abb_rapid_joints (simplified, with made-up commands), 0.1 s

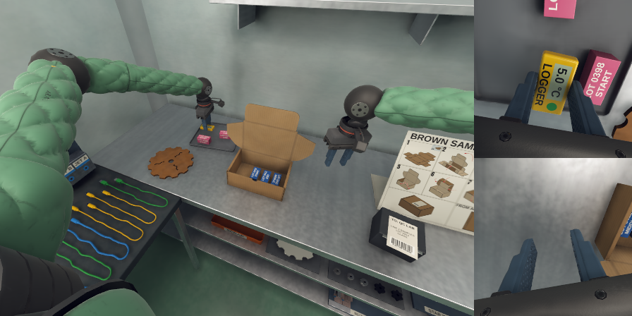R joints 101 43 -106 116 93 -78 50, 683 -125 205, 0 0 -100, -38 93 0, 40. L joints 97 46 -121 74 102 -66 115, 915 463 66, 0 0 -100, -100 -2 0, 35. Torso joints 663. Base. Camera 144 29 656, 69 24 -69, 33 -95 0
T_ROB_R: MoveAbsJ [101.4,42.5,-106.3,116.4,93.2,-78.5,50.3], v10, fine, tool0;
T_ROB_R: g_MoveTo 39.7;
T_ROB_L: MoveAbsJ [97.4,46.4,-121.2,74.0,102.3,-66.1,115.1], v10, fine, tool0;
T_ROB_L: g_MoveTo 35.4;
Set_torso [662.6];
Set_base [0.0,0.0,0.0];

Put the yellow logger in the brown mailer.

T_ROB_R: MoveAbsJ [101.4,42.5,-106.2,116.4,93.3,-78.5,50.3], v10, fine, tool0;
T_ROB_L: MoveAbsJ [98.9,47.0,-120.6,74.8,102.5,-68.1,115.2], v200, fine, tool0;
T_ROB_L: g_MoveTo 32.9;
